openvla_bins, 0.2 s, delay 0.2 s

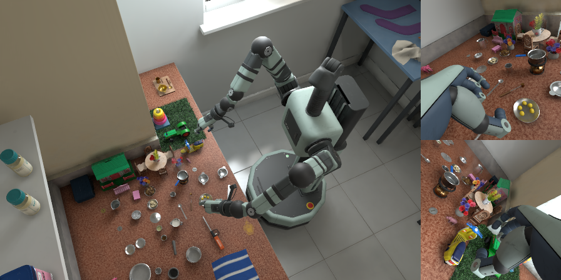R -33 -36 1631, -14 55 83, -92 22 -31, 25, tips 14 13 91, 13 65 92, 5 36 63, -8 34 55. L 2 272 1472, -6 0 100, 99 -12 5, 25, tips 13 -13 91, 13 -66 92, 5 -36 62, -8 -34 56. Base. Camera 1557, -1 -50 -87

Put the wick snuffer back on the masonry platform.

done
